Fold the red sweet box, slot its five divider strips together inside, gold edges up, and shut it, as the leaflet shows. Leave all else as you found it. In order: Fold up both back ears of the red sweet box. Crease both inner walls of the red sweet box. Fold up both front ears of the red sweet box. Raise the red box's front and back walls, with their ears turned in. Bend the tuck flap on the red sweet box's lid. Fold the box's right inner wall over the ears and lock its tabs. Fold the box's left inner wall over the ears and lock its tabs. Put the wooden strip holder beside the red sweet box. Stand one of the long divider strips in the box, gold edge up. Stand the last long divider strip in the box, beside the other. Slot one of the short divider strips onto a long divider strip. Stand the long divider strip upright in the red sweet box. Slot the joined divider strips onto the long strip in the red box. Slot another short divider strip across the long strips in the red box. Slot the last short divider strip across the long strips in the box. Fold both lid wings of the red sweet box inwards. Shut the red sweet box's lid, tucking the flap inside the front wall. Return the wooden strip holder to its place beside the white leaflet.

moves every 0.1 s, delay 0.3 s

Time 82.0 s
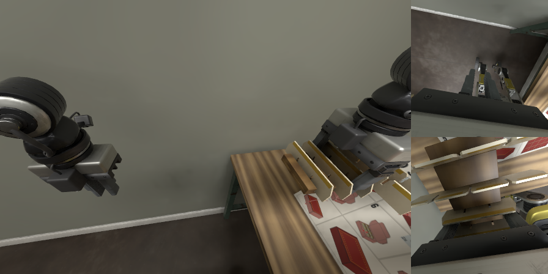C542 R567567293495600500510500400089e626538255 L443578287500600500600500508022e381504254 E494542

B482500485
B473501478
B465501471
B458501464
B451502458
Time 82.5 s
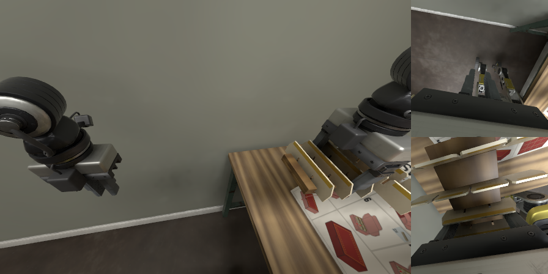C542 R567567293495600499510500400089e626538252 L443578287500600500600500508022e382504253 E494542

R501499498 B445502453
L500500499 B440503449
B436503446
L500500500 B433504444
B432504442
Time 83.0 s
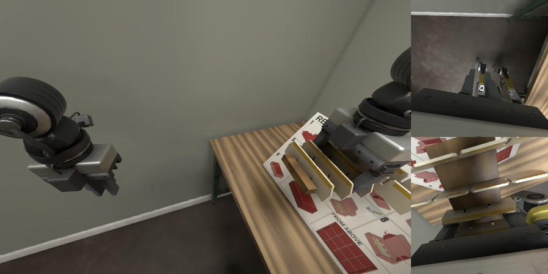C542 R567567292495600499510500400089e627538248 L443578287500600500600500508022e383504253 E494542

B432504441
R500499500 B432503442
L500500500 B434503444
B437503446
B441503449
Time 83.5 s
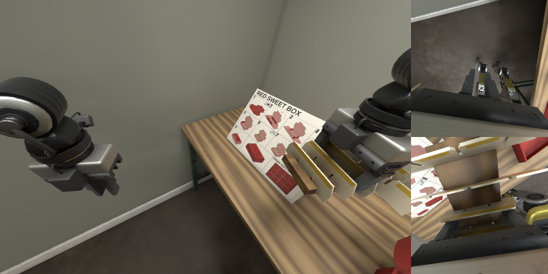C542 R567567292494600500510500400089e627538248 L443578287500600500600500508022e383504253 E494542

B445503454
B451502459
B459501465
L499500501 B467501471
B474501478
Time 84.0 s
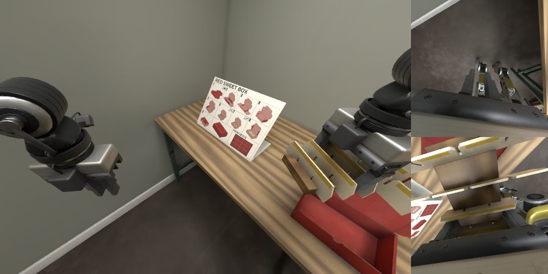C542 R567567293494600500510500400089e627538250 L443578287500600500600500508022e382504254 E493542

R499499501 B482500485
R499499501 L499500500 B491500492
B499500495
B504500489
B507500478
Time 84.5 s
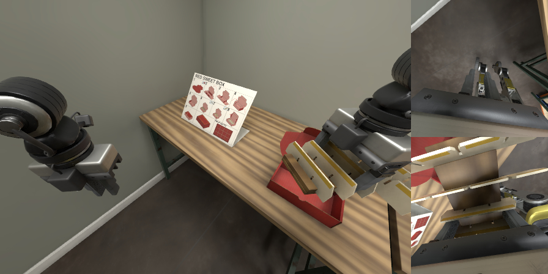C542 R567567293494600500510500400089e626538255 L443577287500600500600500508022e382504255 E494542

L501500500 B509500467
B512499457
B514499447
R501500500 B516499439
B518499433
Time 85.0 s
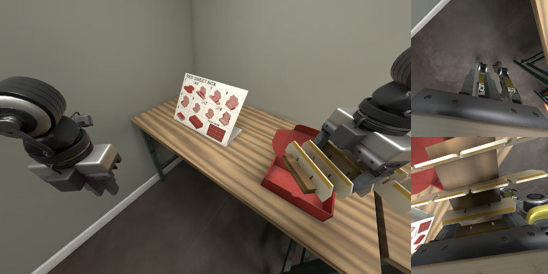C542 R567567293495600500510500400089e626538254 L443577287500600500600500508022e382504257 E494542

R501499499 L501500500 B520499429
B521499425
B522498423
L500500500 B522498423
B521498425
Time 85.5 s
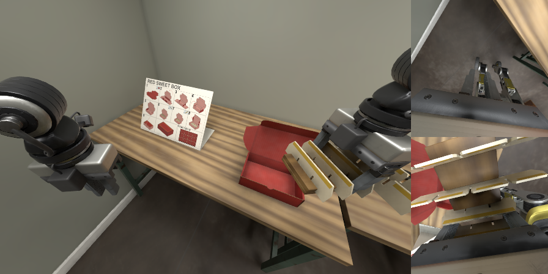C542 R567567292495600500510500400089e627538252 L444578287500600500600500508022e383504259 E494542

R500499500500501499500 B520499427
R500499499 B519499432
B517499438
B515499446
B513499455
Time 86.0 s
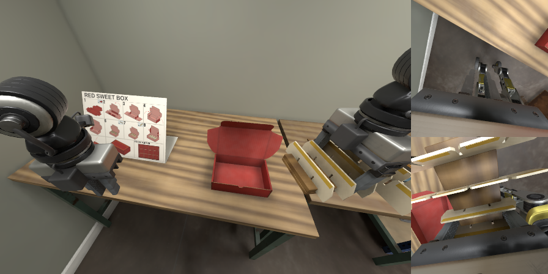C542 R567567292495600500509500400089e626538255 L444578287500600500600500508022e382504254 E494542

R500499500 L499500499 B510500464
R500499500500499500500 B507500474
R499499500 B504500486
hold
hold
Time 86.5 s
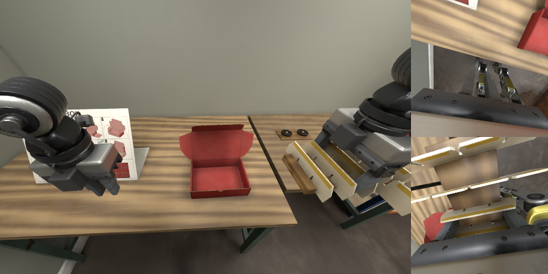C542 R567567292495600499509500400089e626538254 L443578287500600500600500508022e382504255 E493542

L499500499
hold
hold
R489505503500502500500e494510515 L491493499
R475512505500505500500e487520530 L481485498e486512478
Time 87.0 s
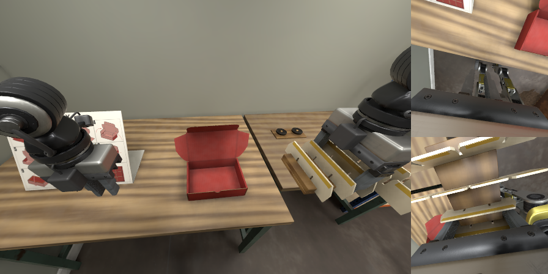C542 R567567293495600500510500400089e626539256 L443578287500600500600500508022e381504254 E494542

R459517507500514500500e479522544 L471477496e481520468
R449520509500524500500e470516552 L465471495
R443521508500527500500e466507553 L470473496
R442520507500526500500e461498551 L479480498
R443519507500525500500e458492547 L489490499
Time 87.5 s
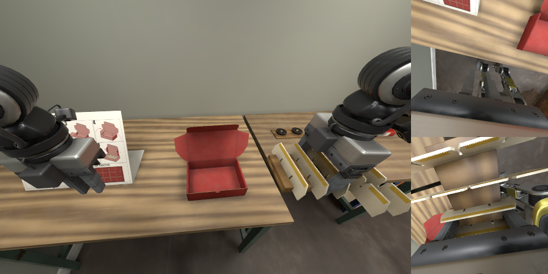C542 R554573295495600500494500400089e617547274 L434570285501600500600499508022e374511241 E494542

R443519507500525500500e454498542 L496497500
R442519507500524500500e448507537
R442519506500523501500e446503531
R442520506500523501500e446504524
R443521507500523501500e444510517
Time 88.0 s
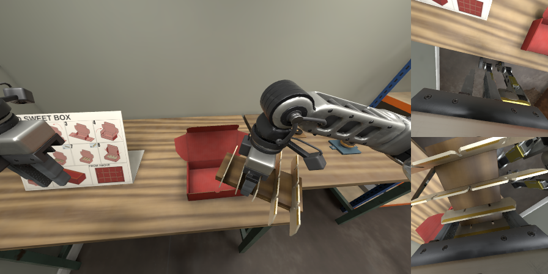C542 R522585299497600503448501415089e591547299 L426563285500600500600500508022e373513236 E494542

R443523507500524501500e444514511
R444524507500524501500e445516505
R445526507499524501500e446515500
R446528508499524501500
R448531510500524501500
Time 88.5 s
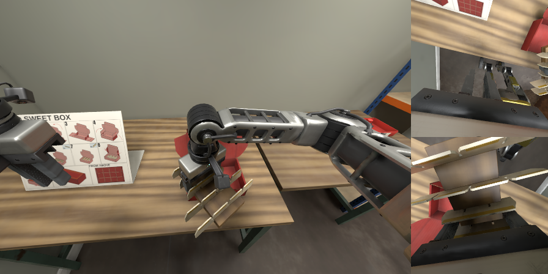C542 R491597303498600505416501445089e560552307 L426563285500600500600500508022e373513236 E494542

R451535510500523501500
R454539512499518501500
R459541512499511501500
R469535511
R481528508
